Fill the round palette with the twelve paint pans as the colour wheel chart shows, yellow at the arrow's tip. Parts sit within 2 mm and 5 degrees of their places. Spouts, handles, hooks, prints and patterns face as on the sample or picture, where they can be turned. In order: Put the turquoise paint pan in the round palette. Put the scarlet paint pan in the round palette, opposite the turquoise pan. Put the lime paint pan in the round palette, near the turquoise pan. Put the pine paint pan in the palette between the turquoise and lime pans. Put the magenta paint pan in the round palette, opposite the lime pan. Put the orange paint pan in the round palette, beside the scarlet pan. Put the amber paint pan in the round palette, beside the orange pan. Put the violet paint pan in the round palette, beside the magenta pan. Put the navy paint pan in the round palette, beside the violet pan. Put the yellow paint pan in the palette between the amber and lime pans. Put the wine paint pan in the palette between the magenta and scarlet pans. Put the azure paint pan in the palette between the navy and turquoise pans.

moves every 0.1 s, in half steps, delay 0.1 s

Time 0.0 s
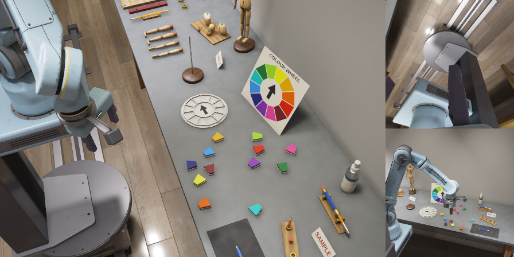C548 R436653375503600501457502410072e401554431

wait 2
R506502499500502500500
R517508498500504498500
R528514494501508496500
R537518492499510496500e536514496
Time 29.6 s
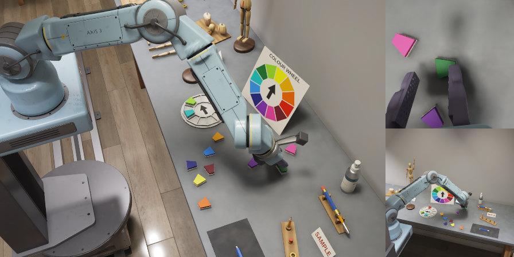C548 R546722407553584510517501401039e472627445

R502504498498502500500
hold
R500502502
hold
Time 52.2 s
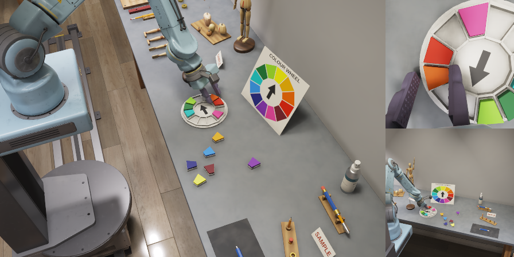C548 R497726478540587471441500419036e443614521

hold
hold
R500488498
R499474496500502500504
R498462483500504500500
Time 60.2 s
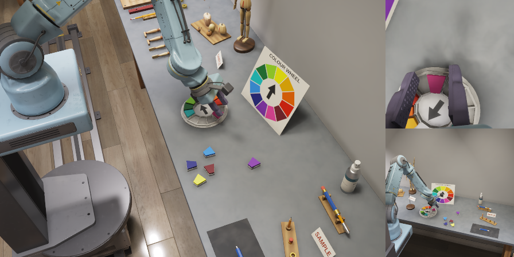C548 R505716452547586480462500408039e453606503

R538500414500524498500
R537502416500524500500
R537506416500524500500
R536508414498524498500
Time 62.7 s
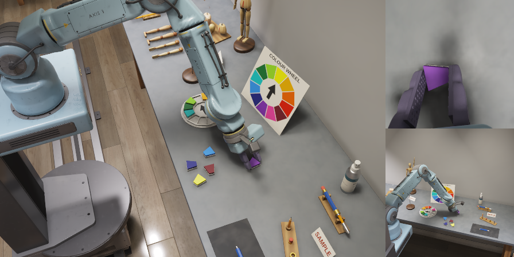C548 R523728412535585460426500433029e470619467

hold
R500500500
R500490500
R500476502
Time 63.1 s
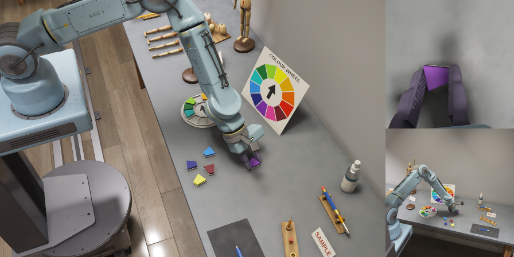C548 R523728412535585460426499433029e470619467

R493462513502510500500
R484458523502520500500
R481466530500528500500
R479476536500534500500
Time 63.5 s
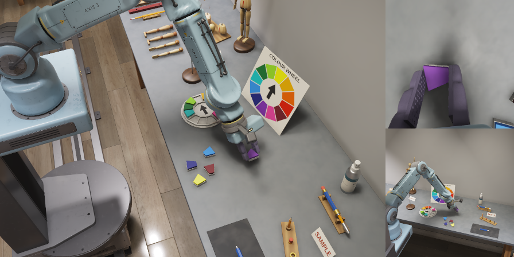C548 R521720415531585458419500441029e467612467

R477484536500538502500
R478488534500538502500
R478492532500538500500e492500533
R480492532500538500500
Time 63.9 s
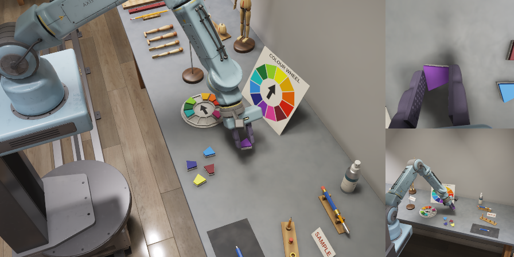C548 R516717423518585451406500465029e465609473

R480494532500538500500
R480496532500538500500
R478496534500538502500
R480496534500538502500
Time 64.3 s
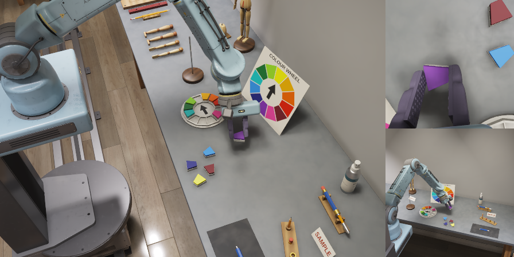C548 R512716430504585448400500493029e464609480

R478498534500538500500
R480498534500538500500
R480498534500538502500
R480500534500538502500
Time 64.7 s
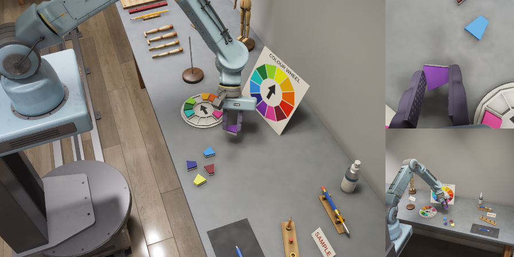C548 R507715438488585449403500522029e463610484

R479502536500538500500
R479502536500538500500
R479502536500538500500
R479504536500538500500
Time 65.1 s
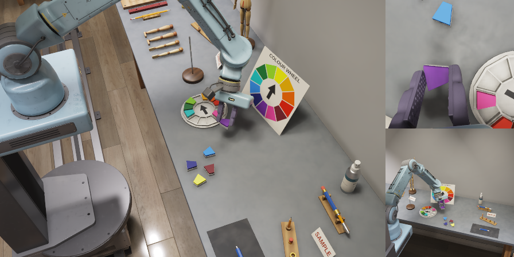C548 R503715446474585454413500549029e463612486

R479504536500538500500
R480506534500536502500
R480508534500536502500
R481510537500538500500
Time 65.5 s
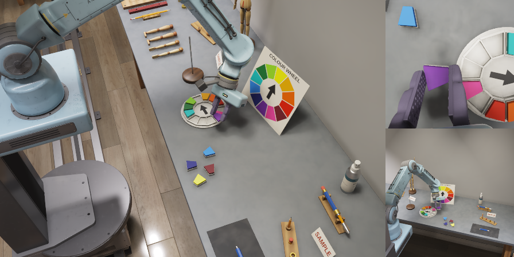C548 R498716453462585463430500572029e463614488

R482514535502538500500
R485518531502536500500e505518505
R488522524500532500500
R492520519500524500500
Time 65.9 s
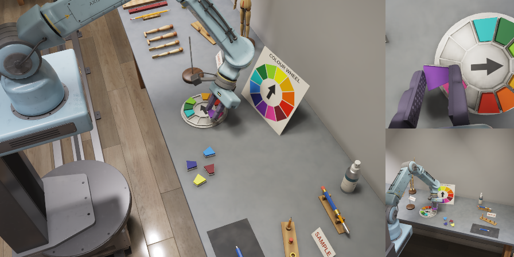C548 R495720461453585475453500588029e464617489

R494514507500514500500
hold
hold
hold
R502506500500498500500
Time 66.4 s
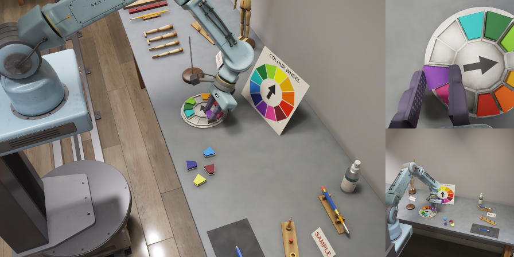C548 R494722462451585479461500592029e465620489

R502512500500496500500
R502516500
R500514500
R500514500
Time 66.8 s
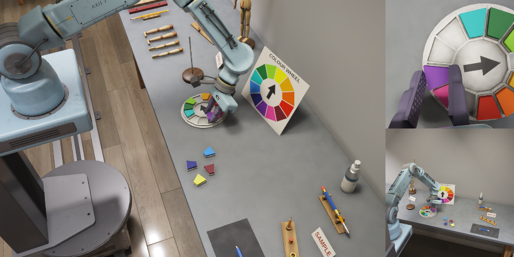C548 R494725462452585478459500591029e465621489

R500512500
hold
R500502500
hold
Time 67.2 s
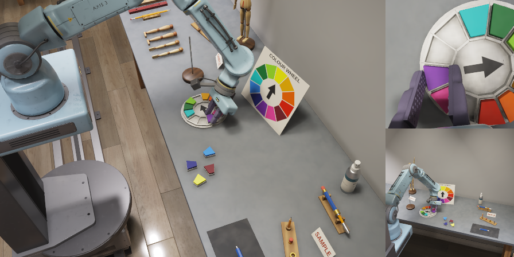C548 R494727462452585478459500591029e466623489

hold
R500500500500500500510
R500500500500500500506
hold
hold
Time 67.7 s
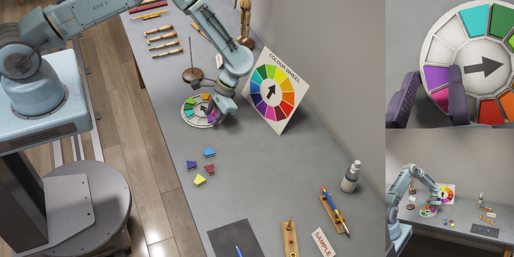C548 R494727462452585478459500591036e466623489

hold
hold
R500488502
R498474500500498500500
R493464486500490500500
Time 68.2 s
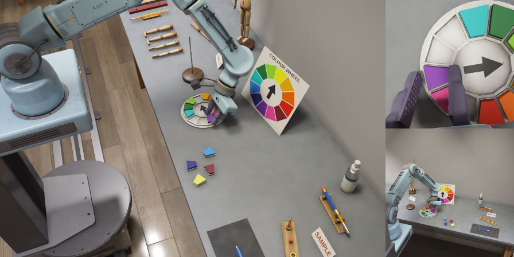C548 R494726462452585478459500591035e466622489

R489464469500482500500
R485470458500474498500
R484478451500466498500
R482486451500464500500
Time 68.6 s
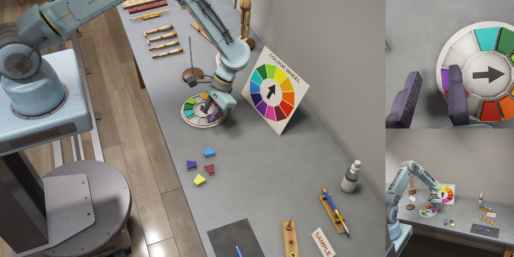C548 R492719457455585473448501586035e463614488

R483490449500464500500
R483494449500464498500
R483494449500464498500
R483496449500464498500
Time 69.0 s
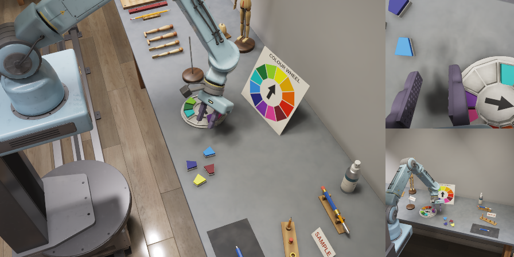C548 R488716446465586462427500568035e461608487

R483500449502464498500
R483502449502464500500
R482502451500466500500
R482504451500466498500
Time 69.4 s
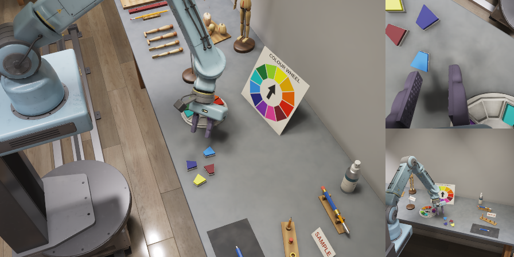C548 R484716435477586455411500546035e460603483

R482506451500464498500
R485508449500464498500
R484510451500464500500
R484516453502464500500
